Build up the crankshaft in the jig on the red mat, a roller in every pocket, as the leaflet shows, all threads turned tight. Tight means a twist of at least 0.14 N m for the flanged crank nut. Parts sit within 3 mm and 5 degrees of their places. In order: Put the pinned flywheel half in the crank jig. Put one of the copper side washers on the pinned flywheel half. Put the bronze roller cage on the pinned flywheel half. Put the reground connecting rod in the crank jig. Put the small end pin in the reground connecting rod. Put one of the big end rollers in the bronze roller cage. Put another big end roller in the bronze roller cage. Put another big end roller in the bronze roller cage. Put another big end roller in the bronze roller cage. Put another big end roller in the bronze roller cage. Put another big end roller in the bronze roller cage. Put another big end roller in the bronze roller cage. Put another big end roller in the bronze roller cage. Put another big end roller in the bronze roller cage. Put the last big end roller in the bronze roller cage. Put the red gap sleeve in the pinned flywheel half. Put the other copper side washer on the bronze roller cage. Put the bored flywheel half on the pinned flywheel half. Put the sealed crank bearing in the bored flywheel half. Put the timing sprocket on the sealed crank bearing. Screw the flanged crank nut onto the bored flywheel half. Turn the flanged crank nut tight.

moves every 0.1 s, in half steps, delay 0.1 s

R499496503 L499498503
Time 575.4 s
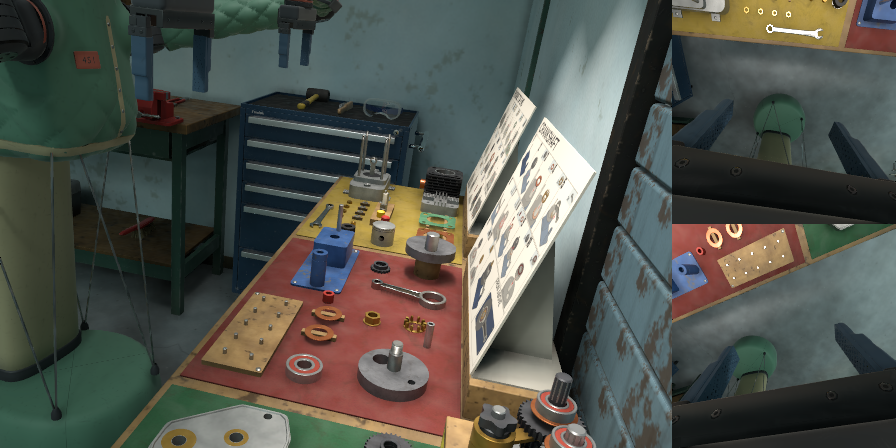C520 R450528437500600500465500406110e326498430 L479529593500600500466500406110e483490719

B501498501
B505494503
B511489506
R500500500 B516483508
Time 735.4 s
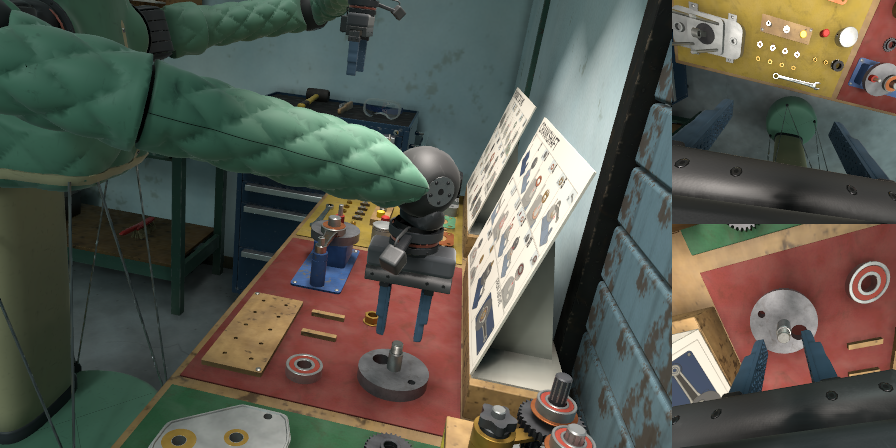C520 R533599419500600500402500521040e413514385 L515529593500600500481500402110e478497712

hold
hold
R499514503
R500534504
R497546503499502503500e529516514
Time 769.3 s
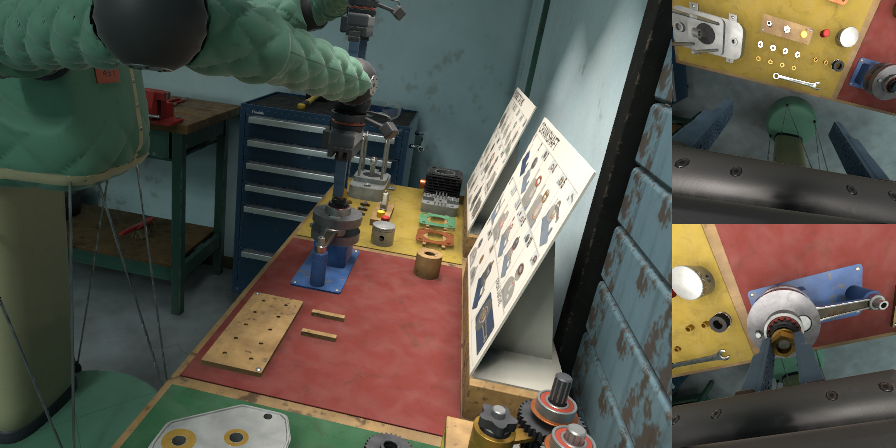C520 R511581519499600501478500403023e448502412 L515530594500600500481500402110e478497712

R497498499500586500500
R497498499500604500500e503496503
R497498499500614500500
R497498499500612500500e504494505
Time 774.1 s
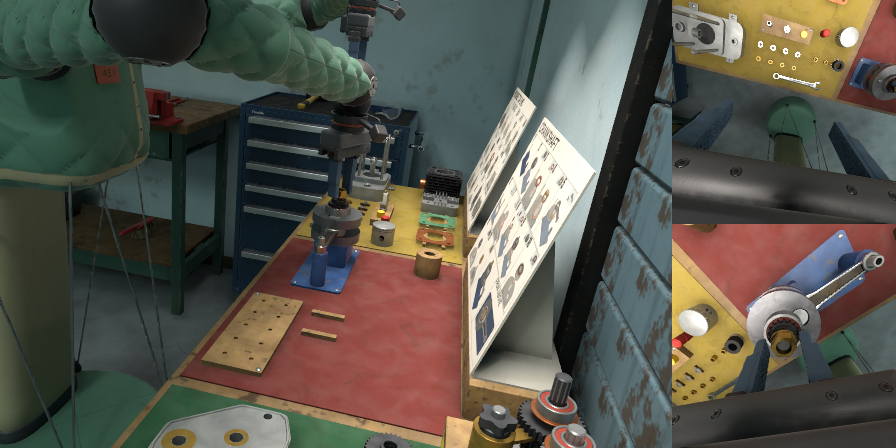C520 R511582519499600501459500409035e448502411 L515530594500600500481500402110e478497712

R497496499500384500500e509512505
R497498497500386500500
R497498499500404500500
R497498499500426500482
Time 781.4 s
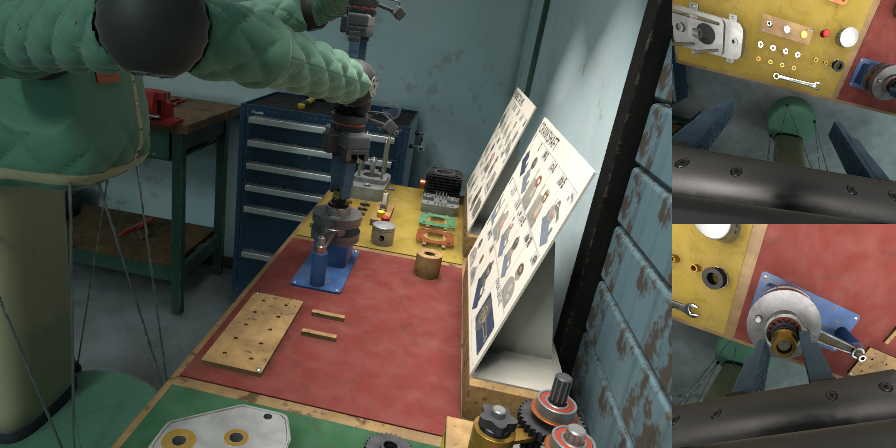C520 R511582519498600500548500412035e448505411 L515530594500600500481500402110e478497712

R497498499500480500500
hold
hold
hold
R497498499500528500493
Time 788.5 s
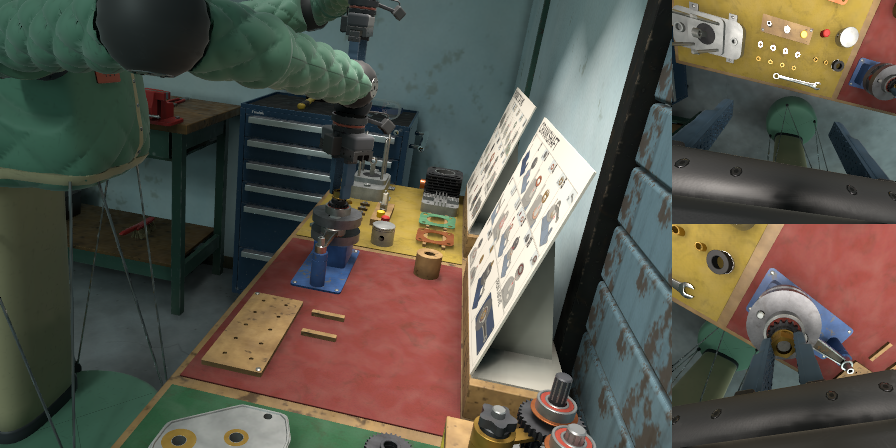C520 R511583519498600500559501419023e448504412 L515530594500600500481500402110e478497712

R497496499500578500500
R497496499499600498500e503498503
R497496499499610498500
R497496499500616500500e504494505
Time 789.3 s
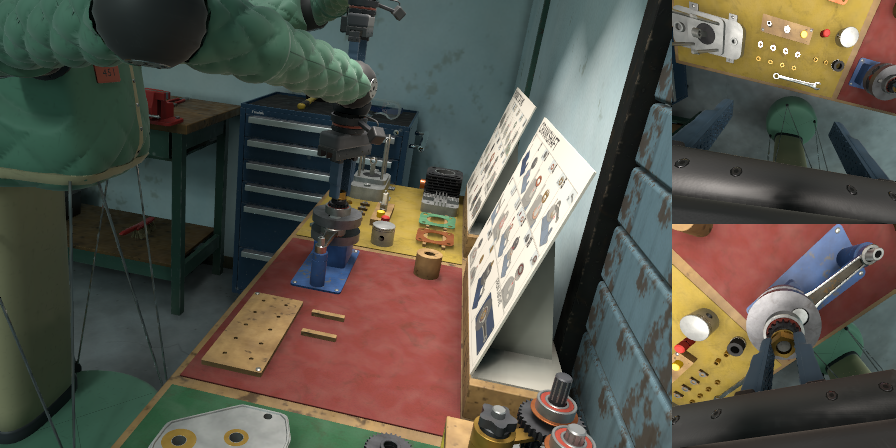C520 R511583519499600502422500437023e448501411 L515530594500600500481500402110e478497712

R497496499499614498500e504494505
R497496499498614501500
R497496499500616500500e509492511
R497496499500616500500
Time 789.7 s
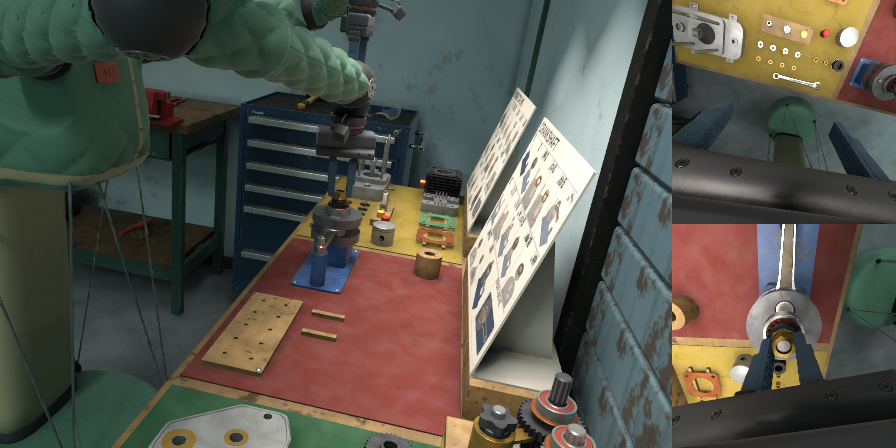C520 R511583519500600502401500514023e447499412 L515529594500600500481500402110e478497712

R497496497500614500500e506490508
R497496497500614500500
R497496497500616500500
R497496499500614500500e509492511
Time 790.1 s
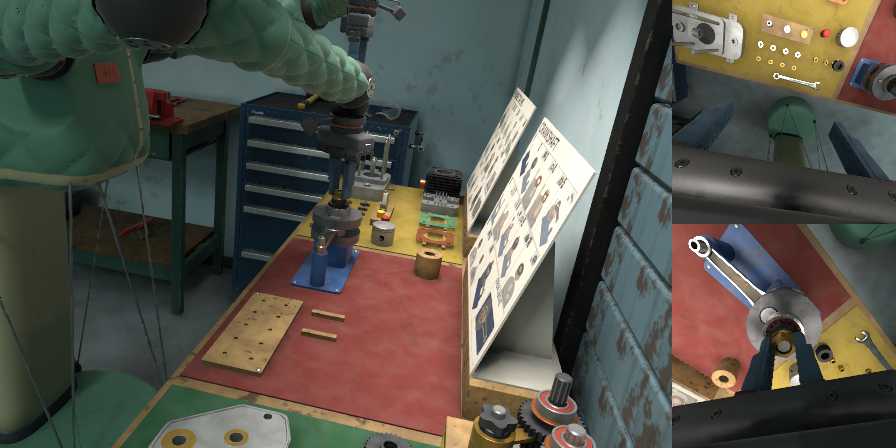C520 R511583519501600501443500582023e447497412 L515530594500600500481500402110e478497712

R497496499500616500500
R497496499498614501500
R497496499500616500500e510488513
R497496499500614500500
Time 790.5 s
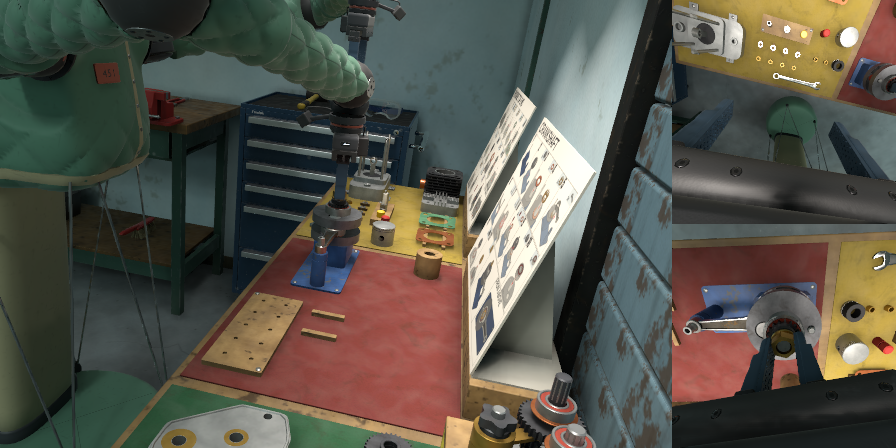C520 R511583519501600500523500597023e448493414 L515529594500600500481500402110e478497712

R497496499498614501500
R497496497500616500500e510494513
R497496497500614500500
R497496499498600501500
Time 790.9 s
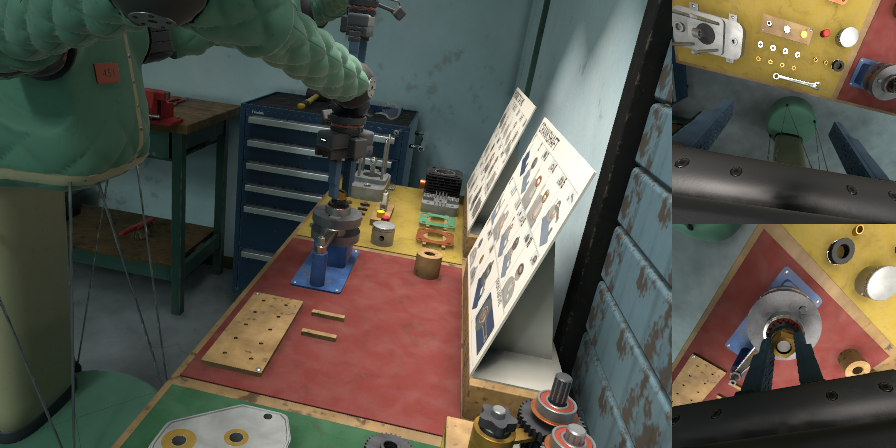C520 R511583519500600499587500550023e448490415 L515530594500600500481500402110e478497712

R497496499498580501512e512496513
R497496499500552500500
R497496499500522500500
hold
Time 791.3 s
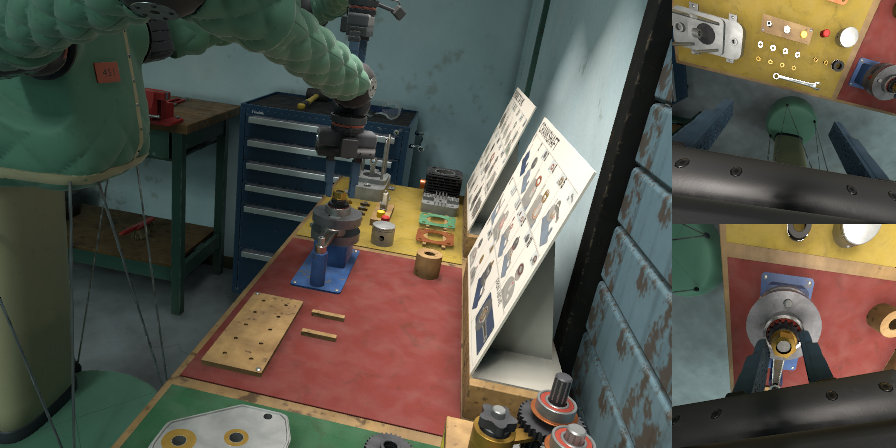C520 R511583519500600499599501513035e448489416 L515529594500600500481500402110e478497712

hold
R497498499500480500500
R497498497500454500500
R497498497500424500500e507516501
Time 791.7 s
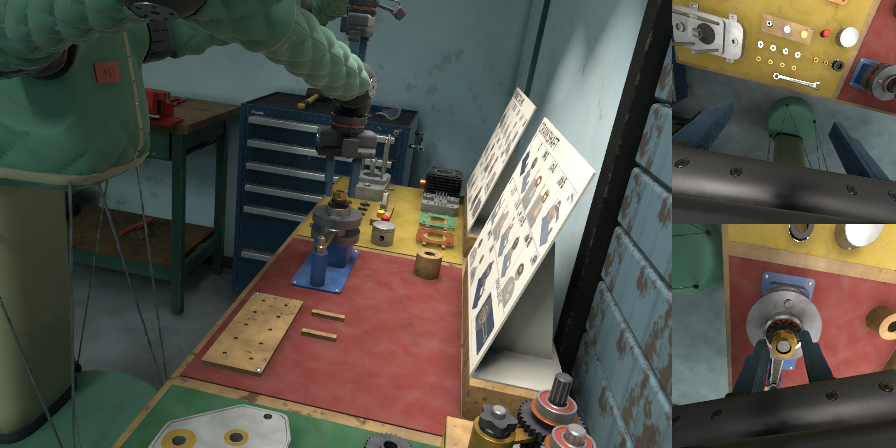C520 R511583519499600499598501521035e449489416 L515530594500600500481500402110e478497712

R497498499500402500500
R497498499500388500500e506520500
R497498499500384500500
R497496499502386499500e503520497
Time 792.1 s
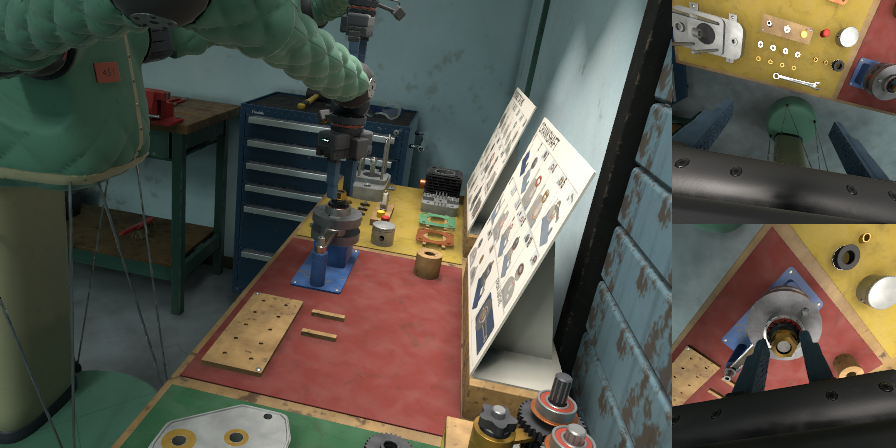C520 R511583519500600498560501580035e449491415 L515530594500600500481500402110e478497712

R497498499502386499500
R497498499500386500500
R497498499500384500500e506522500
R497496499500384500500
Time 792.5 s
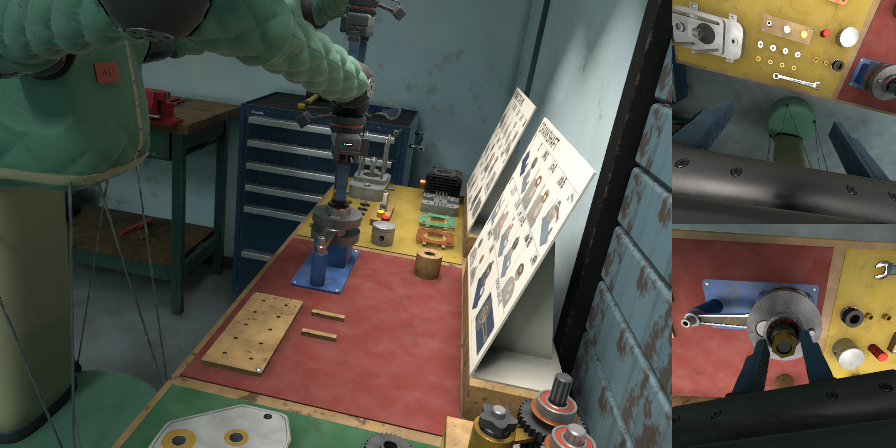C520 R511583519501600499483501599035e448495414 L515529594500600500481500402110e478497712

R497496499502384499500e504518500
R497498499502384499500
R497498499500384500500
R497498497500388500500e508520503
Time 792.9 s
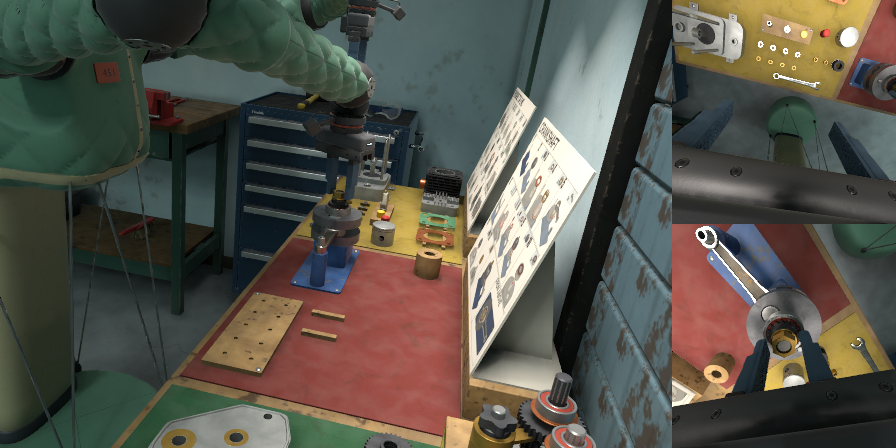C520 R511583519501600501411500545035e448498412 L515530594500600500481500402110e478497712

R497498499500386500500
R497496499502386499500e504516500
R497498499500386500500
R497496499500384500500
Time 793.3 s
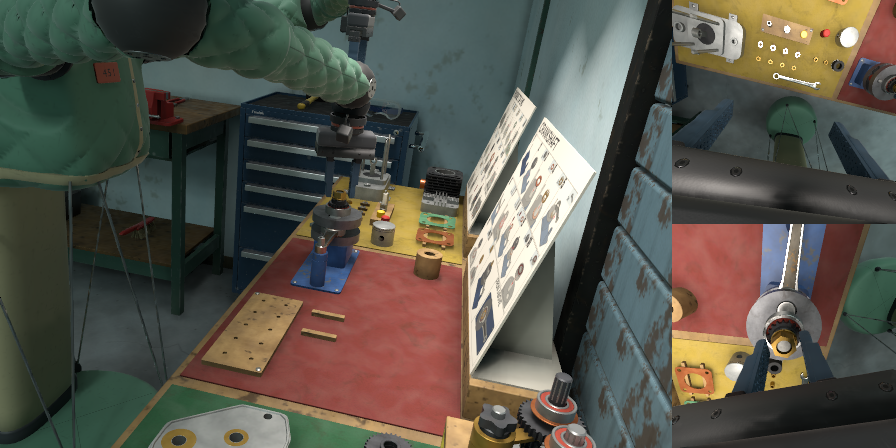C520 R511583519500600501406500465035e448500412 L515530594500600500481500402110e478497712

R497498499500386500500e508516503
R497498497500386500500
R497496499500384500500
R497498499500384500500e509516505
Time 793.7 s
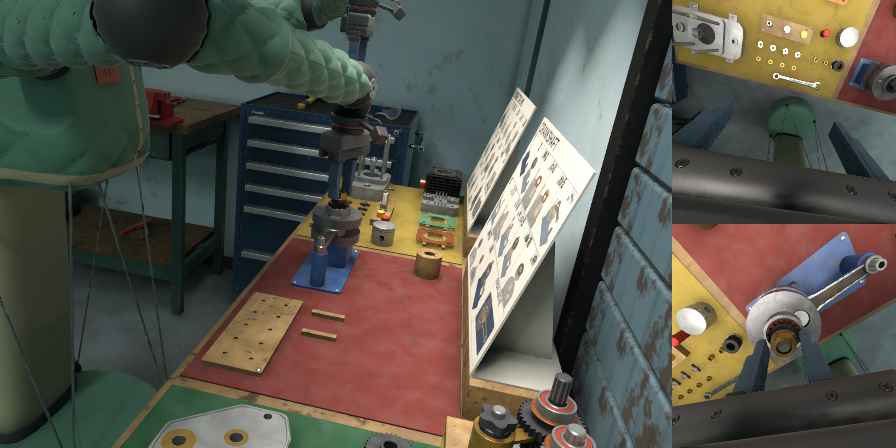C520 R511583519499600501461500408035e448503411 L515530594500600500481500402110e478497712

R497498499500384500500
R497498497500384500500e509514507
R497498499500398500500
R497498499500416500482
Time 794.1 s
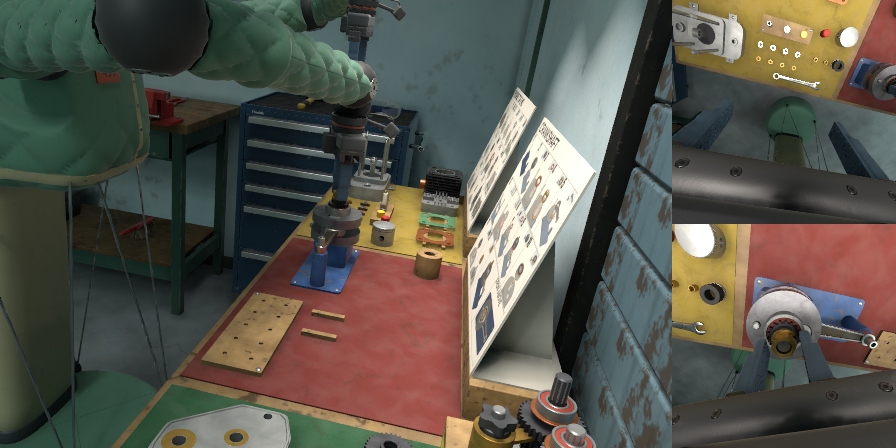C520 R511583519499600500539500408035e448504412 L515529594500600500481500402110e478497712

R497498499500444500500
hold
hold
R497496499500500500500
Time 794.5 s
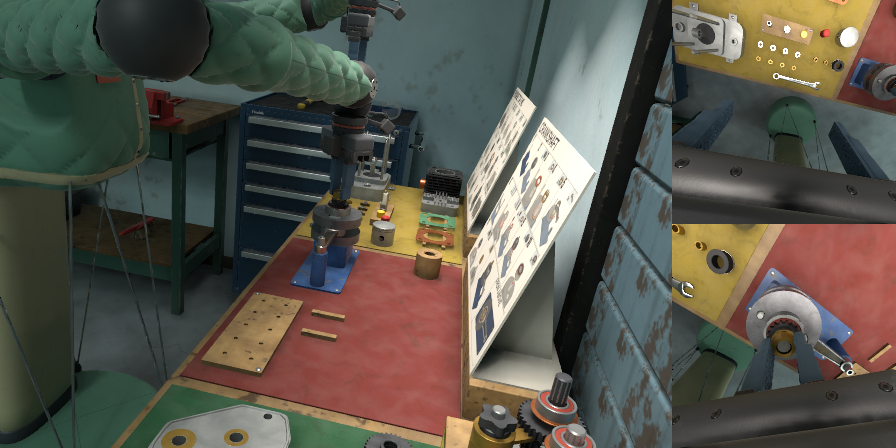C520 R511583519498600499560500420024e449506412 L515530594500600500481500402110e478497712

hold
R497496499500500500493
R497496499500500500504
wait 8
R496496500500526500500e504496505
R496496500500556500500
R496496500500584500500
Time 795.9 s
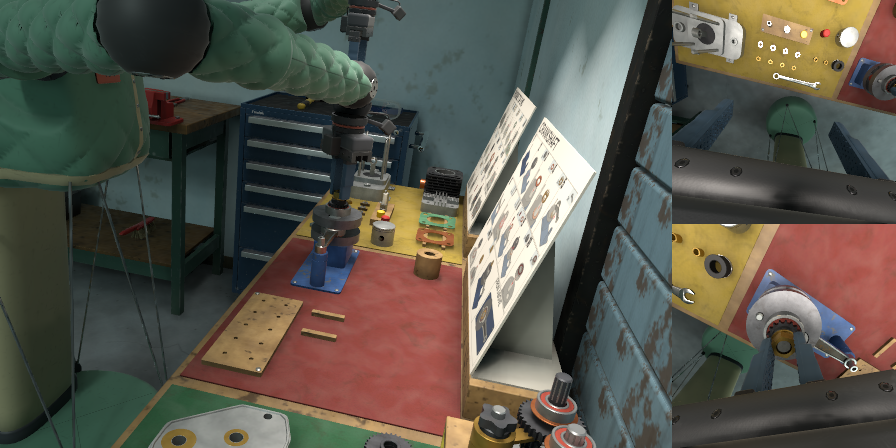C520 R511583519498600500545500411023e448504412 L515530594500600500481500402110e478497712

R497496499500602500500e507500506
R497496499500612500500
R497496499500614500500e504496505
R497496499500614500500
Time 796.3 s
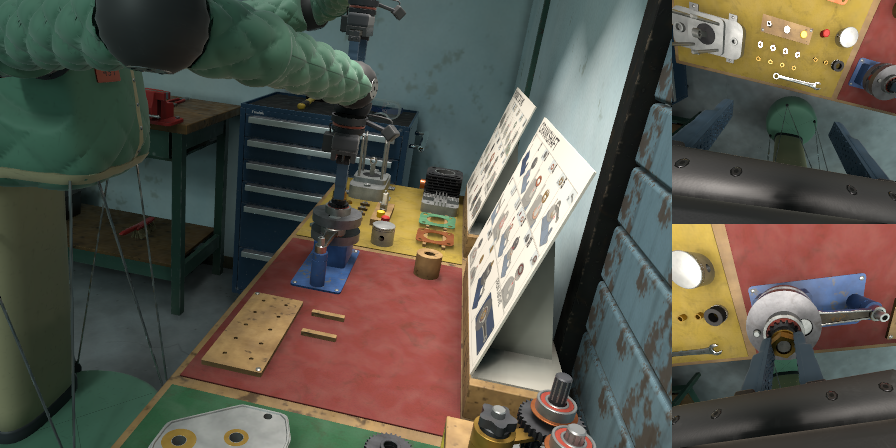C520 R511583519498600501480500402023e448503412 L515529594500600500481500402110e478496712

R497496499500612500500e505494507
R497496499499614498500
R497496499499614498500
R497496499500612500500e504494505
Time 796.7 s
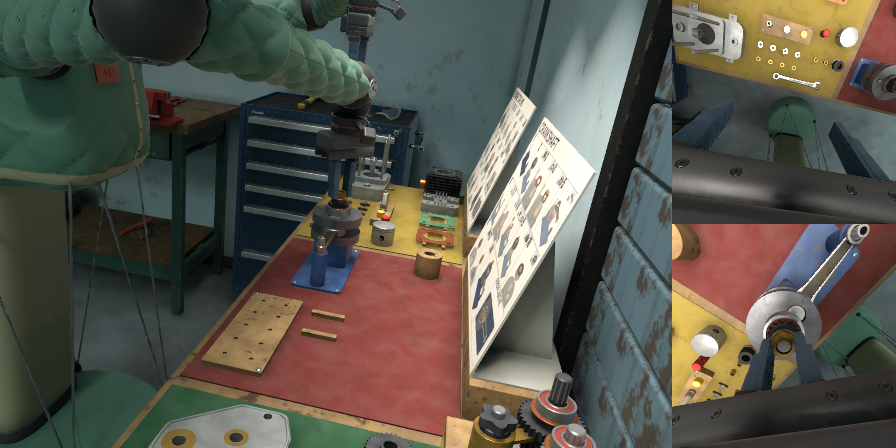C520 R511583519500600502415501447023e448501412 L515529594500600500481500402110e478497712

R497496499500614500500
R497496499500614500500
R497496499500614500500e508496510
R497496499500614500500
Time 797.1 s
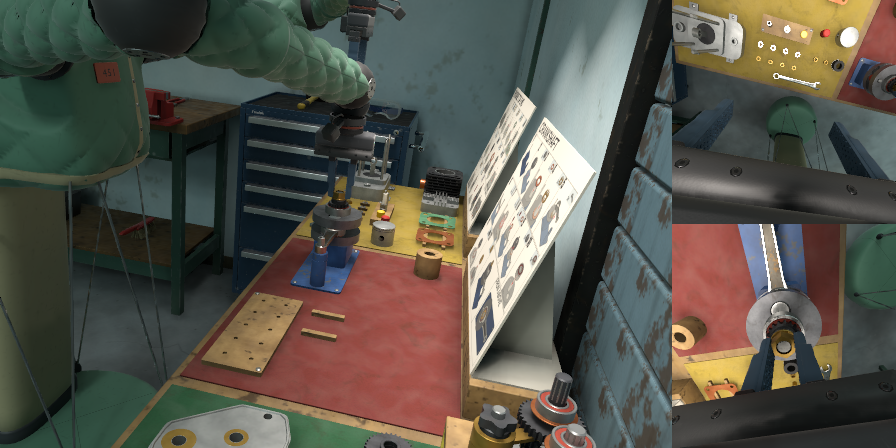C520 R511583519501600502406500535023e448499412 L515530594500600500481500402110e478497712

R497496499500614500500e510492513
R497496499500616500500
R497496499500614500500e510492513
R497496499500612500500
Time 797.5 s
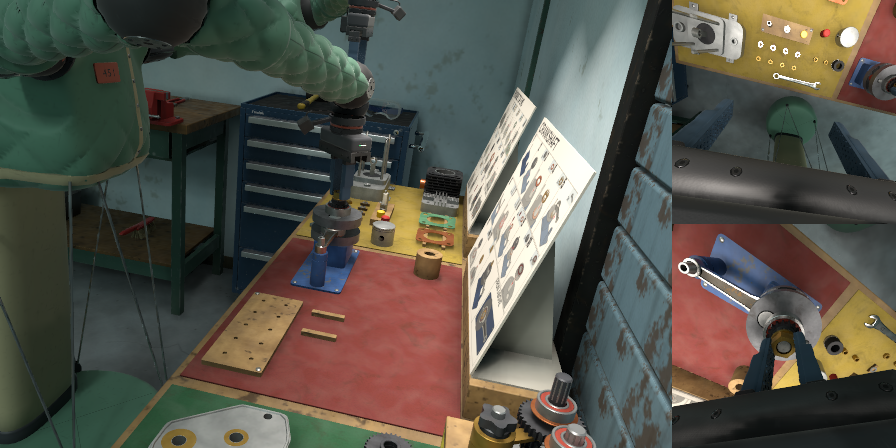C520 R511583519501600501452500588023e448497413 L515530594500600500481500402110e478497712

R497496499500614500500e510490513
R497496499500612500500
R496496500500592500500
R496496500500572500500
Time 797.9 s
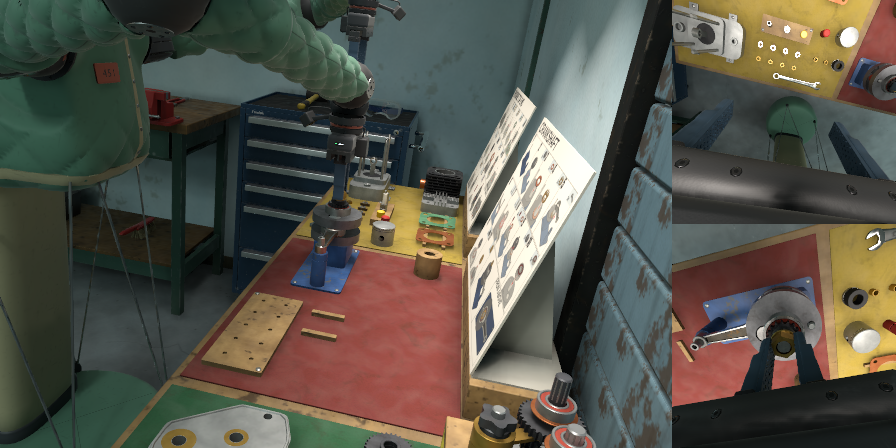C520 R511583519501600499528500596023e448493414 L515530594500600500481500402110e478497712

R497496499500556500500e508494510
R497496499500544500500
R496496500500542500500
R496496500500542500500
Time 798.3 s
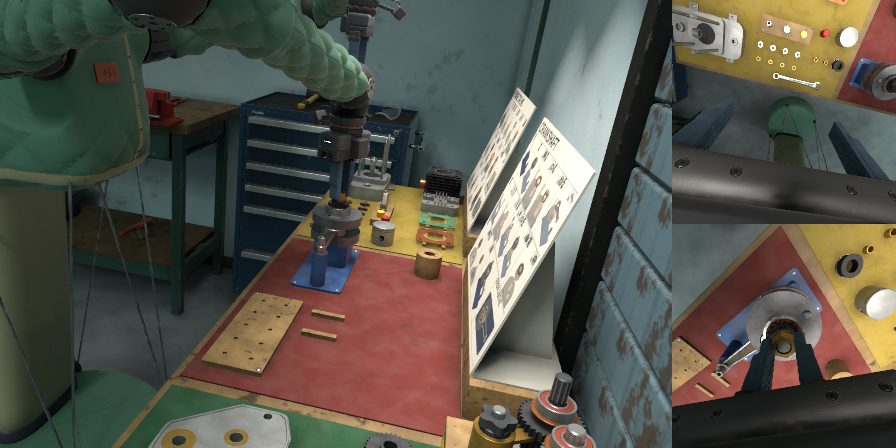C520 R511583519501600499566500575023e448491415 L515529594500600500481500402110e478497712

R497496499500540500500
R497496499500538500500
R497496499500540500500
R496496500500542500500
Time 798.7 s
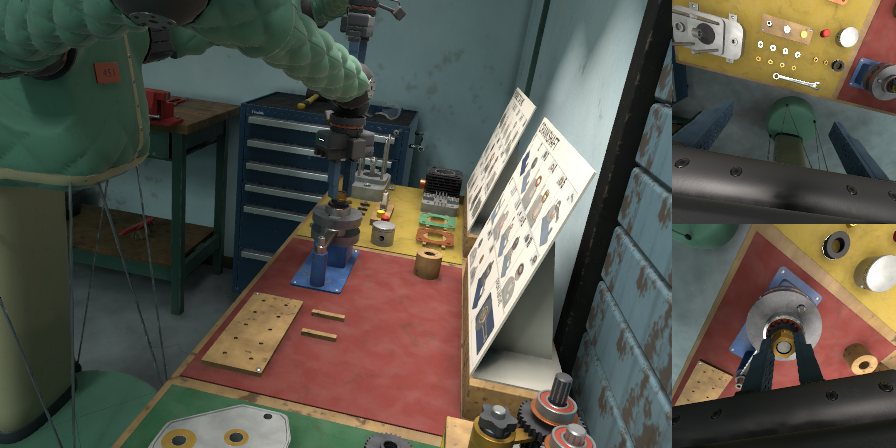C520 R511583519501600499585500553023e448491415 L515530594500600500481500402110e478497712

R496496500500540500500e508496510
R496496500500538500500
R497496499500530500500
R497496499500520500500
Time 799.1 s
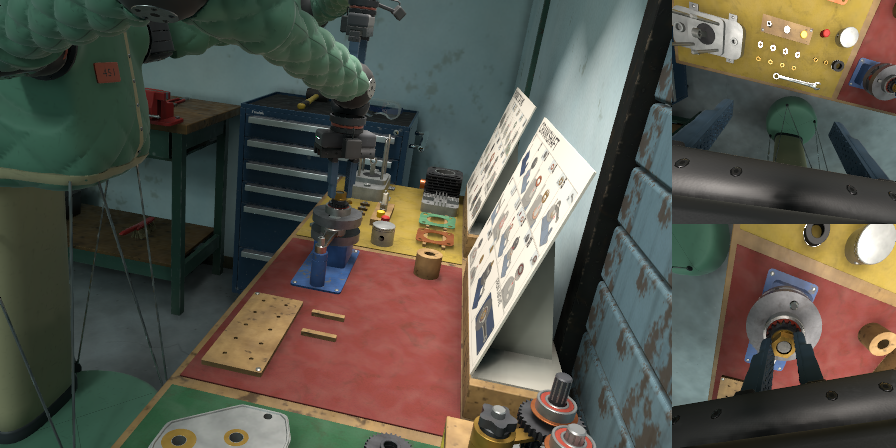C520 R511583519500600499595500530023e448489416 L515530594500600500481500402110e478497712

R497498499500496500500
hold
hold
hold
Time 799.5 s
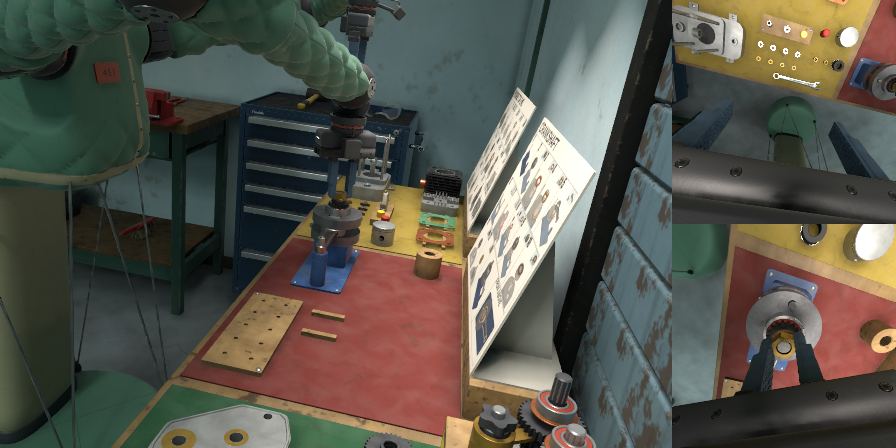C520 R511583519500600499595500531023e449490416 L515530594500600500481500402110e478497712

hold
R497498499500498500511
hold
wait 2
R497492497
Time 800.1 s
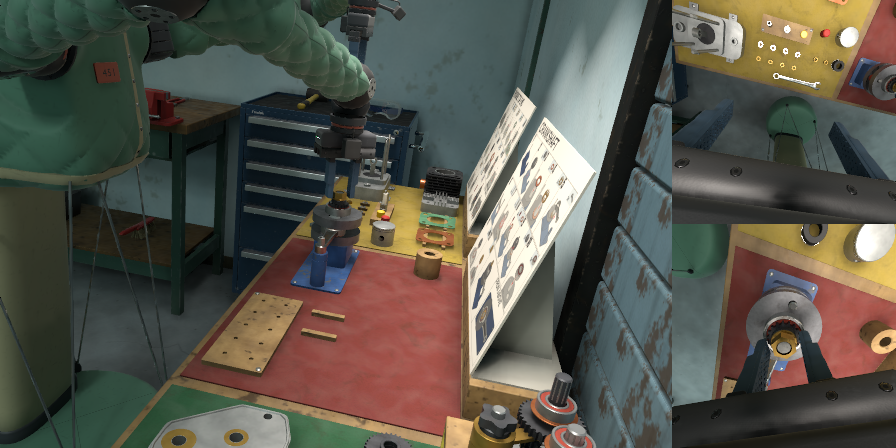C520 R511583519500600498595500532034e449490416 L515530594500600500481500402110e478497712

R497470497
R495444498500500500540
R488420492500500500540
R479410485500500500525e472466485
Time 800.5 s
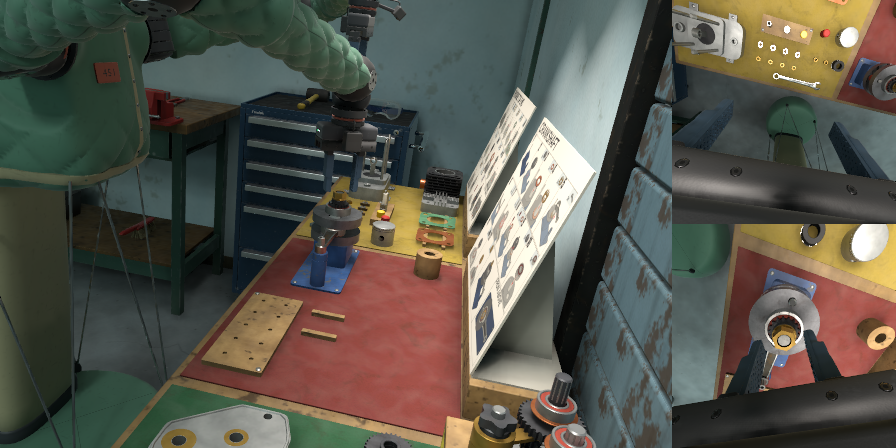C520 R510576519500600498595500532066e446486415 L515530594500600500481500402110e478497712

R460416467e456466473
R443428452
R426442435
R416458428
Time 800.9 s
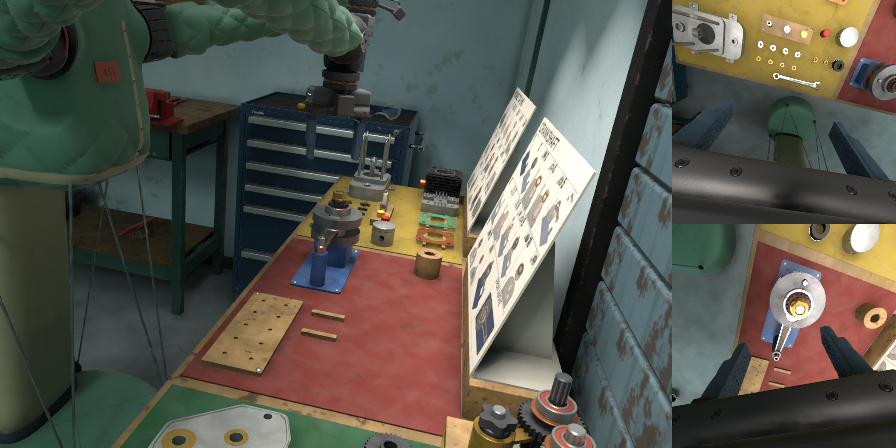C520 R503561513500600498595500532080e437480409 L515530594500600500481500402110e478497712

R409468421
R410472423e402512436
R417476430500500500500e405514444
R428480441e418518454
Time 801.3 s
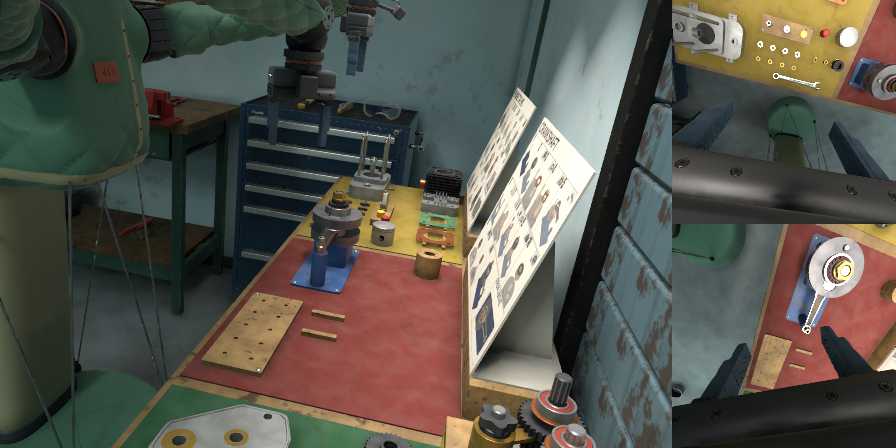C520 R484553495501600499595500532080e411481391 L515530593500600500481500402110e478497712

R442484455e439518467
R455488464
R475492482
R491496493
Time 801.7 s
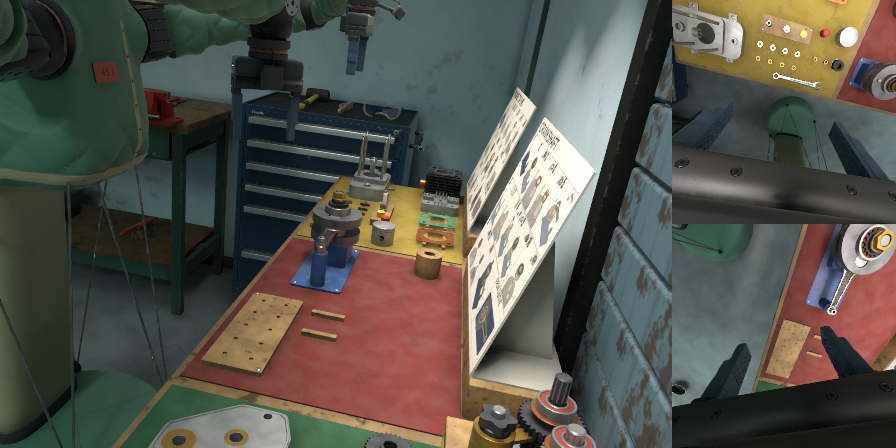C520 R473551486501600499595499532080e399484385 L515529593500600500481500402110e478497712

hold
hold
hold
hold
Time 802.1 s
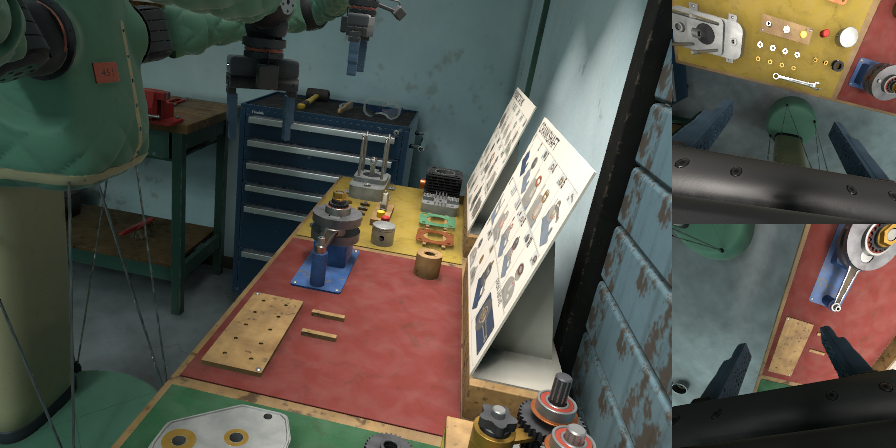C520 R473551486501600499595500532080e398484385 L515530593500600500481500402110e478497712

R499496503
hold
R499498503
hold
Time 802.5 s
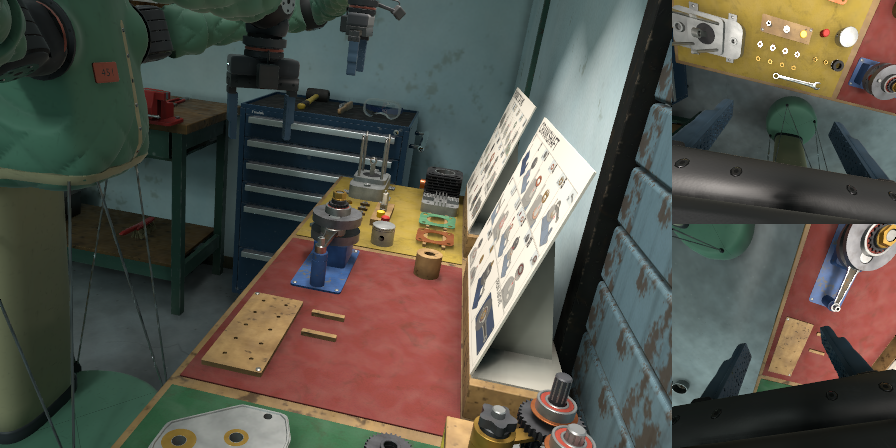C520 R473551486501600499595500532080e399484385 L515529593500600500481500402110e478497712

hold
hold
hold
hold
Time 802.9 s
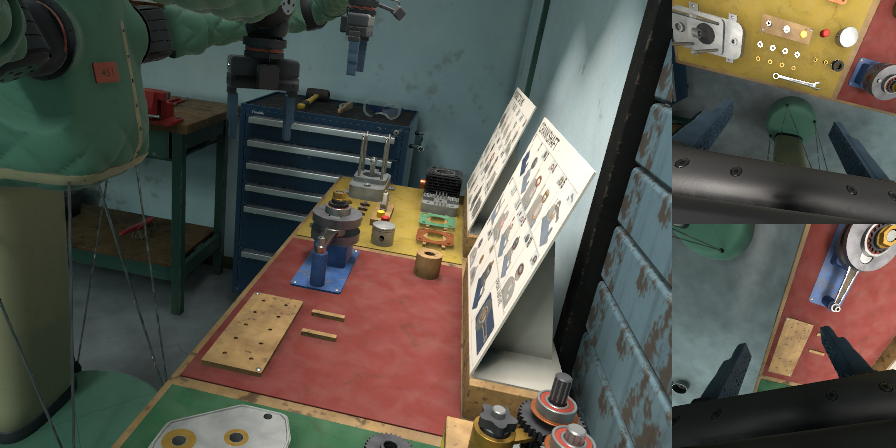C520 R473551486501600499595500532080e399484385 L515529593500600500481500402110e478497712

hold
hold
hold
hold
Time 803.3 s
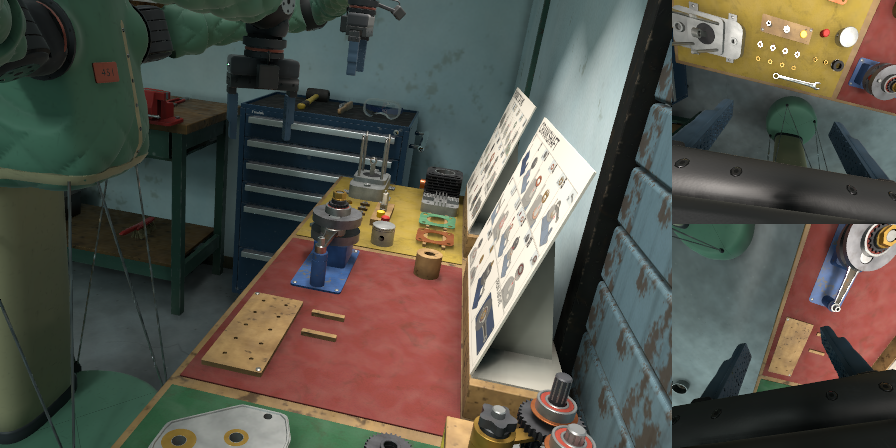C520 R473551486501600499595500532080e399484385 L515529593500600500481500402110e478497712

done
